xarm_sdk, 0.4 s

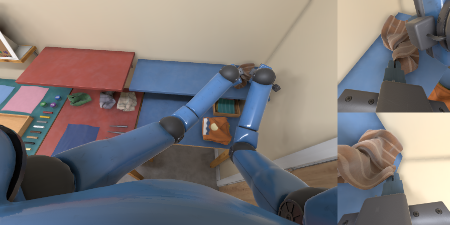R 720 -403 1205, 74 -34 -58, 47 -35 81, 2. L 688 -281 1208, 65 -44 -62, -75 -48 -45, 2. Base. Camera 98 7 1755, 51 6 -86, 11 -99 0
right.set_servo_cartesian([719.6, -402.8, 1205.2, 125.5, -5.5, 61.5])
right.set_gripper_position(16)
left.set_servo_cartesian([687.8, -281.2, 1208.1, -143.7, -39.8, -82.7])
left.set_gripper_position(17)
base.move(0.0, 0.0, 0.0)

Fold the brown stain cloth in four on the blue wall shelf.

right.set_servo_cartesian([705.1, -363.7, 1205.3, 126.3, -3.9, 66.8])
right.set_gripper_position(0)
left.set_servo_cartesian([678.7, -236.7, 1208.0, -136.0, -29.9, -91.4])
left.set_gripper_position(0)
base.move(-0.1, 0.0, 0.0)
